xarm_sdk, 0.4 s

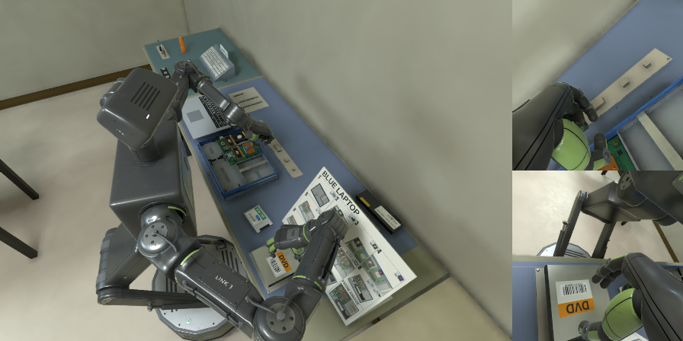R 356 -224 894, -1 0 -100, -91 41 1, 56, tips 15 11 124, 24 82 126, 6 83 125, -10 40 66, -22 39 60. L 400 275 875, -1 0 -100, -99 -14 1, 9, tips 17 -30 106, 18 -64 108, 6 -44 74, -10 -40 66, -21 -39 60. Base. Camera 204 -552 1737, 13 62 -77, 97 -22 -2
right.set_servo_cartesian([355.5, -223.8, 894.2, 179.6, -0.2, -114.2])
right.set_gripper_position(498)
right.move_thumb(14.9, 11.2, 124.4)
right.move_index(23.8, 82.2, 125.7)
right.move_middle(6.4, 82.7, 125.1)
right.move_ring(-10.2, 40.1, 65.7)
right.move_little(-21.8, 39.0, 59.7)
left.set_servo_cartesian([400.2, 275.5, 875.4, 179.2, 0.0, -81.9])
left.set_gripper_position(77)
left.move_thumb(17.5, -30.1, 106.4)
left.move_index(17.6, -64.0, 107.7)
left.move_middle(6.3, -43.7, 74.3)
left.move_ring(-9.8, -39.9, 65.8)
left.move_little(-21.5, -38.8, 59.6)
base.move(0.0, 0.0, 0.0)

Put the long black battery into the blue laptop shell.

right.set_servo_cartesian([352.2, -223.2, 895.9, 179.8, -0.1, -114.2])
right.set_gripper_position(500)
right.move_thumb(14.9, 10.9, 124.4)
right.move_index(23.6, 82.9, 125.8)
right.move_middle(6.4, 82.7, 125.6)
right.move_ring(-10.3, 39.8, 64.8)
right.move_little(-21.5, 38.9, 59.7)
left.set_servo_cartesian([396.8, 276.1, 876.8, 179.5, -0.1, -81.8])
left.set_gripper_position(74)
left.move_thumb(17.4, -29.9, 106.4)
left.move_index(17.1, -63.4, 107.5)
left.move_middle(6.2, -43.0, 73.8)
left.move_ring(-9.9, -39.9, 65.9)
left.move_little(-21.3, -38.8, 59.6)
base.move(29.4, -17.1, -1.3)
